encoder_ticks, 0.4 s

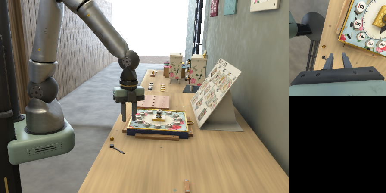R joints 35 6 -4 132 0 41 -118, 310 -217 91, 0 -1 -100, 98 -19 0, 28. Torso joints 475. Base. Camera -126 -1064 453, 49 83 -28, 86 -51 3
2449,2118,2006,3554,2052,2516,705,28,475,0,0,2048

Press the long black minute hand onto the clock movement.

2548,2137,1957,3645,2068,2410,430,28,475,0,0,2048
